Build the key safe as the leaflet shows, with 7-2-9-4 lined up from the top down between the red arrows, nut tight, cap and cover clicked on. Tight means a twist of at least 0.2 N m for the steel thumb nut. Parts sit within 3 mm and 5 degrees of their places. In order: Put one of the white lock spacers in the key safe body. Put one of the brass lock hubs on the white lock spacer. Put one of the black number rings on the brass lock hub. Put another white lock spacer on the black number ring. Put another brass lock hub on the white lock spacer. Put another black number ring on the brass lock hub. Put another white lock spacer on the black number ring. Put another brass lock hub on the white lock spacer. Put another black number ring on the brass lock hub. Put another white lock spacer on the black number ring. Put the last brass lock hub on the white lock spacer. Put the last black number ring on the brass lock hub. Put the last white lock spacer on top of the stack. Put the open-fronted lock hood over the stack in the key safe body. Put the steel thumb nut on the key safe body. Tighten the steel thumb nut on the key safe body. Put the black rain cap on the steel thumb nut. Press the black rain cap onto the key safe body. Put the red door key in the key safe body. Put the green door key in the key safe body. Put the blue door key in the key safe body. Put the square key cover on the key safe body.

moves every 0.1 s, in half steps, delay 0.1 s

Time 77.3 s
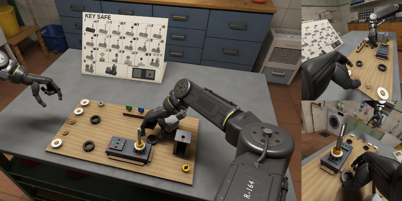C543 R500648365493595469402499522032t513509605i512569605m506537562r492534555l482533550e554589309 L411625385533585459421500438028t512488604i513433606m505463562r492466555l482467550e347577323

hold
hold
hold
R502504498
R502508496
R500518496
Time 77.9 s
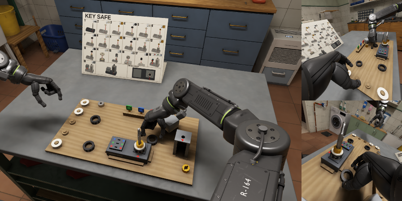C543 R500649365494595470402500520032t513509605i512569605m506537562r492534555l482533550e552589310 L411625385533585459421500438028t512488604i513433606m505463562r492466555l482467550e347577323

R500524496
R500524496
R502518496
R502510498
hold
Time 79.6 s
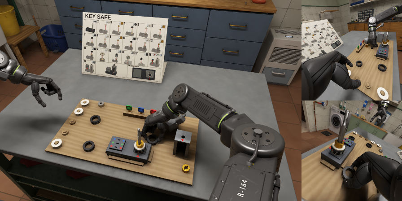C543 R500653365494595470402500520021t513516604i512562605m506537559r492534553l482533548e552592310 L411625385533585459421500438028t512488604i513433606m505463562r492466555l482467550e347577323

R500456496500504500500t501515497m500500497r500500498l500500498
R497424492500512500500e523454490
R495394486502524500500m500500498r500500498l500500498
R490370477500538500500m500500498r500500498
R485358469500552502500e557414448 L502498496500500500500
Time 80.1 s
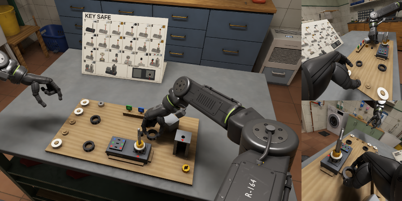C543 R499640364492595471404501529021t513516605i512562605m506537555r492534550l482534545e558582306 L411625385533585459421500438028t512488604i513433606m505463562r492466555l482467550e347577323

R480366464500562502500e554412440
R478390460500568502500m500501499r500501499l500501499e546410437
R478422458498572502500
R476456458498576502500
R476480460498574502500
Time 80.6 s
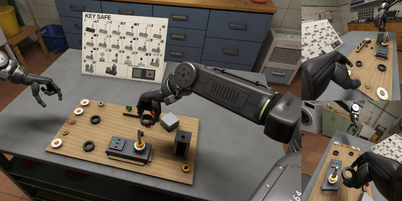C543 R495617357480595478427501569022t513516605i512562605m506538553r492534548l482535543e568563293 L411625385533585458421500438028t512488604i513433606m505463562r492466555l482467550e347577323

R476496462500566502500r500501499
R483502468500552502500
R488506477500534502500
R492506485498520502500
R497506492e502506502
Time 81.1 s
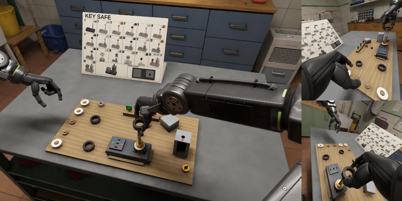C543 R490616351472595488460500592022t513516605i512562605m506538553r492535547l482535543e566551288 L411625385533585458421500438028t512488604i513433606m505463562r492466555l482467550e347577323

Re506514501
hold
hold
hold
R502508498502500500500
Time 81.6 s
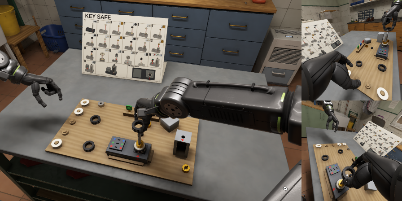C543 R490617351471595488462500593022t513516605i512562605m506538553r492535547l482535543e567553288 L411625385533585458421500438028t512488604i513433606m505463562r492466555l482467550e347577323

R502520498
R502544498502500500500
R502564498
R502578498
R502578498
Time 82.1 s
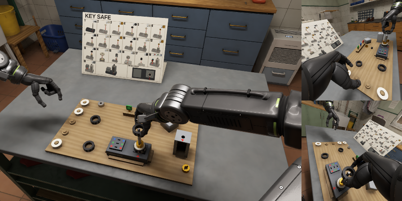C543 R490625351472595489462500593022t513516605i512562605m506538553r492535547l482535543e567557291 L411625385533585458421500438028t512488604i513433606m505463562r492466555l482467550e347577323

R502568496
R500552496502500500500
R500536496
R502526498
R502518498e495506509
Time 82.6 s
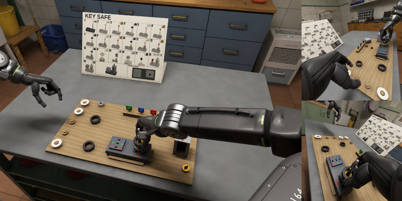C543 R490637351472595489462499592022t513516605i512562605m506538553r492535547l482535543e567565294 L411625385533585458421500438028t512488604i513433606m505463562r492466555l482467550e347577323

R502514498e497504506
hold
hold
hold
hold
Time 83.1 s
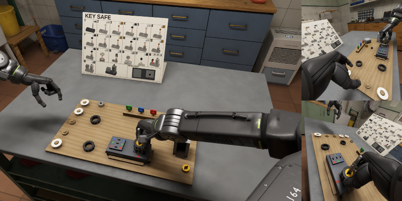C543 R490639351472595489462499593022t513516605i512562605m506538553r492535547l482535543e567565295 L411625385533585458421500438028t512488604i513433606m505463562r492466555l482467550e347577323

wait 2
Rt500508499i501492499 L509508505502502502500t500502500i500499499
Rt500501500i500499500 L515522515504504504500
R502498498t500499500i500501500 L529546529509508507500i500499500
R502496498t500498500i500502500 L540564542513510509500
R502488498t500498500i500502500 L549578551515512511500
R502474498t500497500i500502500 L551582553515512511500
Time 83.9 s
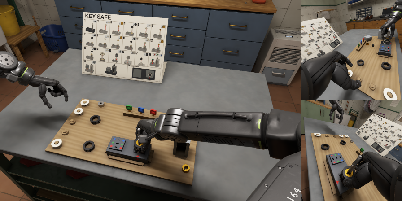C543 R490639351472595489462499593025t513514605i512564605m506538553r492535547l482535543e567565295 L415632389529587460419500442030t512490604i513432605m505463562r492466555l482467550e352579329

R504450498t500496500i500504500m500499503r500499503l500500501 L545574546515510511500
R510432497t500497500m500500505l500498504e512474475 L536560537513508509500e560524540
R534426497498504502500m500500505r500498504e524480457 L524538524511506505500
R564436496498506504500m500500505r500499505l500499502e538492438 L515522513
R604458496497510506500m500499504l500500501 L509510505
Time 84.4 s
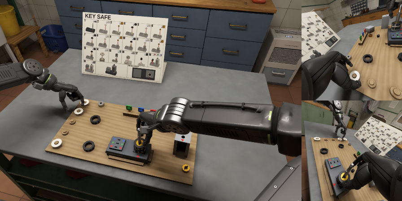C543 R494628351471595490463499593031t513510605i512568605m506538558r492534551l482533547e571560287 L423647400520592467414500448030t512490604i513432605m505463562r492466555l482467550e366585339

R634480495497512506500m500499504l501500501 L504504500502500502500
R654494495497514506500r500500502
R660502496497516508500l500500501
R660504496497516508500l500500501e532542418
R652504497497516506500l500500501 L500498498
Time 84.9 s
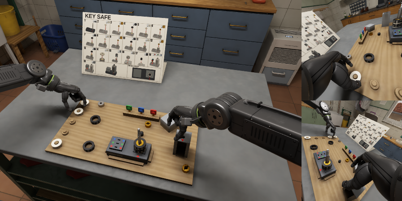C543 R522624351465593491472499596030t513510605i512568605m506537562r492533555l482533548e581568267 L424648400519593468414500448030t512490604i513432605m505463562r492466555l482467550e366585339

R634504497497512506500l500500502
R610502495498510504500
R576502497498508502500
R546500497
R522500498
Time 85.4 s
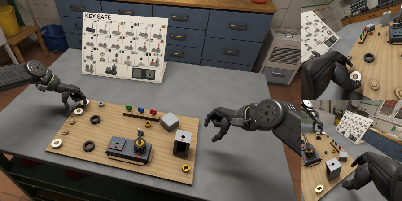C543 R546625351460591492480500598030t513510605i512568605m506537562r492533555l482533550e584573259 L424648400519593468414500448030t512490604i513432605m505463562r492466555l482467550e366585339

hold
R502500498500500500500
hold
L500498498
hold
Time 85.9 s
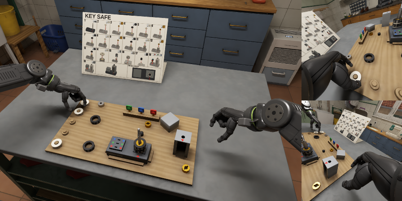C543 R548625351460591492481500598030t513510605i512568605m506537562r492533555l482533550e584573259 L424648400519593468414500448030t512490604i513432605m505463562r492466555l482467550e366585339

R498498498
hold
L498498498
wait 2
L498504498
L496510498
L496518498
L496524498
L498526498
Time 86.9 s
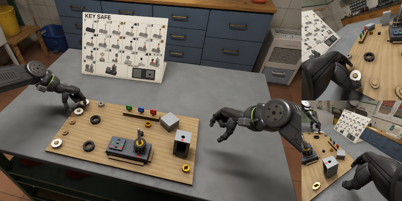C543 R548625351460591492481500598030t513510605i512568605m506537562r492533555l482533550e584573259 L424650400519593468414500448030t512490604i513432605m505463562r492466555l482467550e367587340

L498520498
L500512500
hold
L500500498
hold
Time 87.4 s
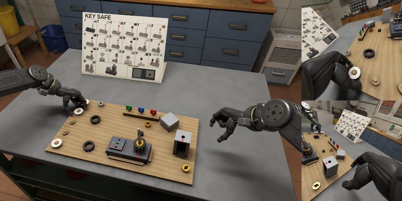C543 R548625351460591492481500598030t513510605i512568605m506537562r492533555l482533550e584573259 L423653401519593468414500448030t512490604i513432605m505463562r492466555l482467550e368589340

hold
Lt500494500i500505500
Lt500488500i500511500
Lt500495500i500504500
Lt501491499i501508499m500500498r500500498l500500499
Lt500499500i500504499m499500500r500499500l500500501
Lt501495499i501509498m500500499r500500499l500500499
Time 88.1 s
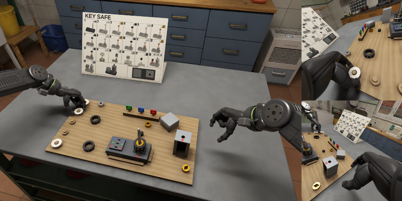C543 R548625351460591492481500598030t513510605i512568605m506537562r492533555l482533550e584573259 L423653401519593468414500448020t512483604i513438606m505463562r492466555l482467550e368588340

Lt501490498i501512497m500500497r500500498l500500498
Lt501488498i501512498l501500498
Lr500500498l501500498
L500494498m500500497r500500498l501500498
L500490498r500500498
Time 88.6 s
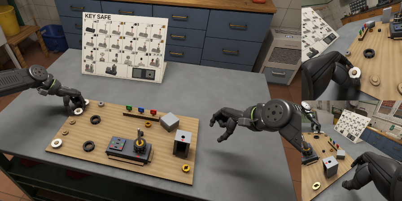C543 R548625351460591492481500598030t513510605i512568605m506537562r492533555l482533550e584573259 L423653401519593468414500448019t513483604i513440605m505463558r492466552l483467547e368588340

L500482498m500500497r500500498l500500498
L502478496
L505474491500498500500i502512497m500500498r500500498l500500498
L520468480500492500500
L543456464500484500500m500499498r500499498l500499498e475460488
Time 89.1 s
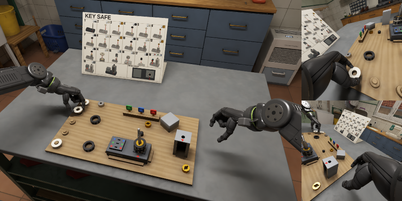C543 R548625351460591492481500598030t513510605i512568605m506537562r492533555l482533550e584573259 L424649400519593468415500448019t513483604i513440605m505463555r492467550l482467545e366586339

L571446443500476500500e468446483
L593440425500468500500e476430484
L610438411500462498500
L617438404500460498500t501488497r499499499l500499500e510410497
L619436402500458498500e531410505
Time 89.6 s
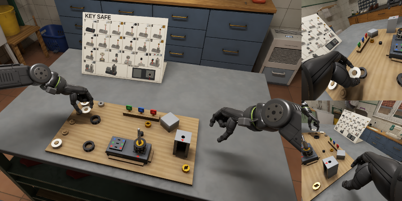C543 R548625351460591492481500598030t513510605i512568605m506537562r492533555l482533550e584573259 L441639387525593473427499431019t513483605i513441605m505462553r492466548l482466543e362571336

L619438402498460498500e539434512
L617438404498460496500e544466520
L619438406500458496500e559486530
L618438408500458496500e580486536
L618438410502458498500e606478540
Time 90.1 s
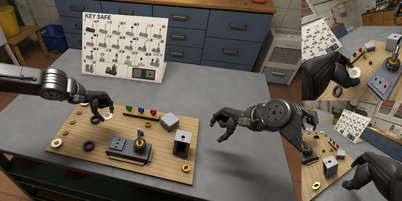C543 R548625351460591492481500598030t513510605i512568605m506537562r492533555l482533550e584573259 L466626368531593481450499413019t513483604i513441605m505462553r491465547l482465543e372561340

L610448415500460498500e618470535
L595464426500466498500
L571480443500474498500
L544494461500484498500
L520502478
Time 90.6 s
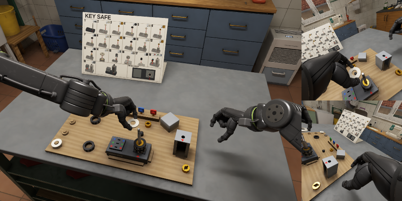C543 R549625351460591492481500598030t513510605i512568605m506537562r492533555l482533550e584573259 L487617353536593490473500404019t513483604i513441605m505462553r491465547l482465543e393557346

hold
L500502496
hold
hold
hold
L498498498502498500500
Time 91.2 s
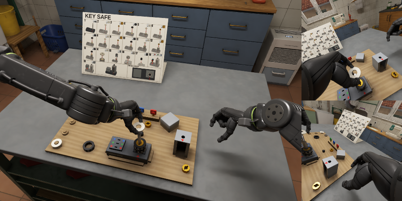C543 R548625351460591492481500598030t513510605i512568605m506537562r492533555l482533550e584573259 L489618351536593490475500403019t513483604i513441605m505462553r491465547l482465543e395557346

hold
hold
L498498498500500500500
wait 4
L496500500
hold
hold
L496500498
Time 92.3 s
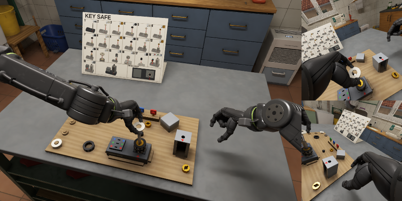C543 R548625351460591492481500598030t513510605i512568605m506537562r492533555l482533550e584573259 L489618351536593491476500403019t513483604i513441605m505462553r491465547l482465543e395557346

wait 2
L496502498
L496508498498500500500
L496522498
L496532498
L498538498
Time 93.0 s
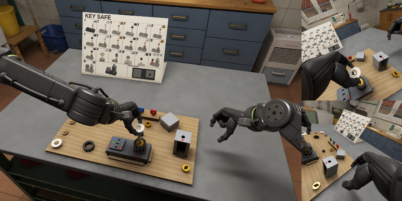C543 R548625351460591492481500598030t513510605i512568605m506537562r492533555l482533550e584573259 L489621351536593490476499403019t513483604i513441605m505462553r491465547l482465543e395559347

L498536498e507522507
L498530498e507516505
L498524498e506510503
L498524498500500498500
L498530498
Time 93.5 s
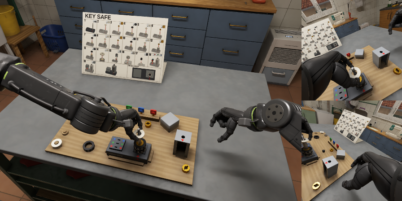C543 R548625351460591492481500598030t513510605i512568605m506537562r492533555l482533550e584573259 L489628351536593490476499403019t513483604i513441605m505462553r491465547l482465543e397563348

L498540498
L496546498
L498538498
L498528498
R498498498 L498514498
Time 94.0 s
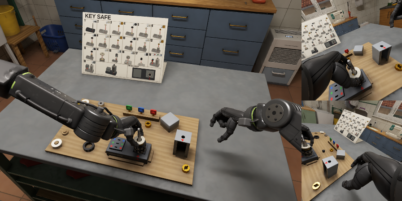C543 R548625351460591492481500598030t513510605i512568605m506537562r492533555l482533550e584573259 L489636351537592490476499403019t513483604i513441605m505462553r491465547l482465543e398569349

hold
hold
Lt502488498i500511498r500499499
hold
hold
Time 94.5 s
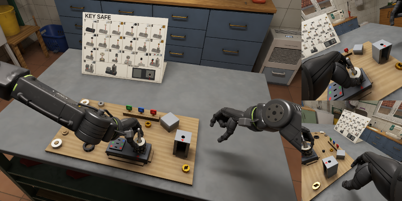C543 R548625351460591492481500598030t513510605i512568605m506537562r492533555l482533550e584573259 L489637351537592490476499403019t513483604i512440605m505462553r491464547l482465543e398570349

R483504488500510500500t500505500i501495500 Lt500494499i501506499
R463512473500522502500 Lt499501500i501501500r500501500
R433524450498540504500i500495500 Lt499501500i501500500
R411536432501554506500e507522445 L498496498t499502500i501499500
R403548429501556508500t500507499i500493499m500500499r500501499l500500499e506532457 L498488498t500502500i501498500
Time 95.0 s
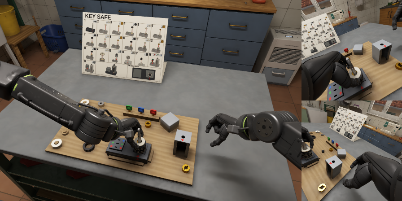C543 R542628346459591497496501600023t513514605i513563605m506537562r492533555l482533550e584574255 L489637351537592490476499403021t513485604i513439606m505462553r491465547l482465543e398570349

R411560436503550508500t500501500i500498500m499500500r500501500l501500500 L496476498t500503500i500497500
R438572460503536508500t500506499i501493499m500500499 L490456501500502500500t500504500i500495500m500501503r500500501l500501502e487466493
R464580477t500499500i500503500m500500501l500500501 L480442506500504500500t500503500m500501506r500501505l500502503e471454489
R485572491502508502500 L458440518500510498500m500501506l500502505e436454480
R494556497 L429450529500516496500m500500505e399472472
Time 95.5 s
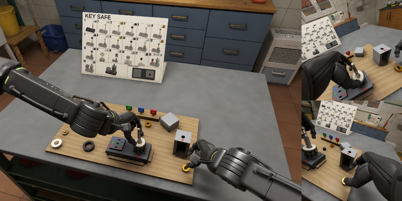C543 R528642336456589510524500597017t513519604i513559605m506537562r492534555l482533550e585579251 L487629352537592489474499403027t513488604i513434606m505463557r492466550l482466545e396565348

R498530498 L396468544497524494500m500500504l501500503e363488457
R496512498 L371484553497530492500r500500502e347500441
L359496560495534492500e350504428
L355500560495536490500l500500501e364516421
L357498562497536490500r500500502e380538421
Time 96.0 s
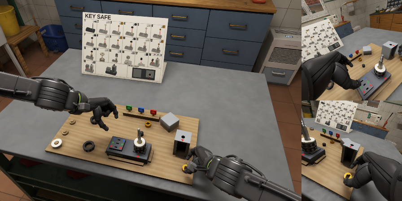C543 R528648336456589511524500597020t513517604i513562605m506537563r492534555l482533550e584582253 L461625363537590479454498411028t513489604i513433606m505463562r492466554l482467549e363563335

L358498564497534490500e396556426
L358500564497534492500e421562437
L357502562495536492500e445556451
L361502560495538492500e469542471
L369498557495536492500
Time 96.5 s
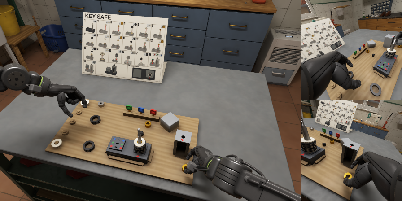C543 R528648336456589511524500597020t513517604i513562605m506537563r492534555l482533550e584582253 L431625376536587467434499425028t513489604i513433606m505463562r492466555l482467550e347574323

L386498549497532492500
L405498539497526494500
L434500527498518496500
L459500514498512498500
L480500506
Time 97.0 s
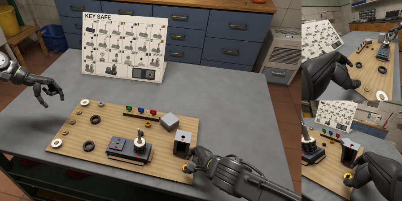C543 R528648336456589511524500597020t513517604i513562605m506537563r492534555l482533550e584582253 L412625385534585459422501437028t513489604i513433606m505463562r492466555l482467550e347578323

hold
hold
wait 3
L502498496
R498500498 L504498496
hold
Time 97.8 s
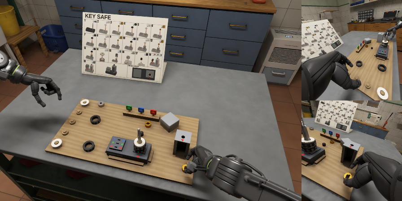C543 R528648336456589511524500597020t513517604i513562605m506537563r492534555l482533550e584582253 L411625385533585458421500438028t513489604i513433606m505463562r492466555l482467550e347578323

L502500498
hold
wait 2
R500504498500502500500
R500510496
R500518496 L500498498
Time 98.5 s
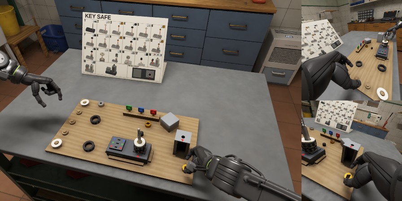C543 R527649336456589511525500597020t513517604i513562605m506537563r492534555l482533550e584582253 L411625385533585458421500438028t513489604i513433606m505463562r492466555l482467550e347578324

R500524496
R500524498
R500520498
hold
hold
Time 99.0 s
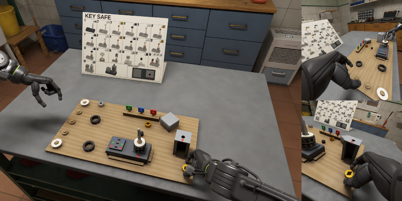C543 R527653336456589511525500597020t513517604i513562605m506537563r492534555l482533550e584584255 L411625385533585458421500438028t513489604i513433606m505463562r492466555l482467550e347578324

R500500498
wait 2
Rt500505500i500496500
Rt500511500i500490500
Ri500489500
Rt500503499i500497499m500500499l500500499
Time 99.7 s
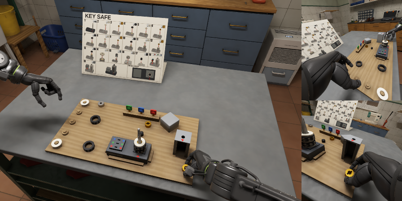C543 R527653336456589511525500597012t513523604i513557605m506537563r492534555l482533550e584584255 L411625385533585458421500438028t513489604i513433606m505463562r492466555l482467550e347578324

Rt500507498i501493498m500500498r500500498l501500498
Rt501513496i502488496m500500497
R500496498t501514496i502487496r500500497l501500498
R500492498t501515496i502487496m500500497l500500498
R500478498i502486496m500500497r499500498
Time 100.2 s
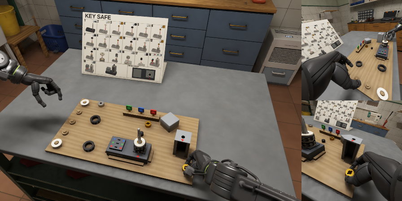C543 R527653336456589511525500597010t513524604i513556605m506537560r492534553l483533548e584584255 L411625385533585458421500438028t513489604i513433606m505463562r492466555l482467550e347578324

R500460498r499500498l500500498
R496434498m500500497r500500498
R490412501500496500500
R473398509500486500500t502514496m500500497r500500498l500501498
R448398521500474500500
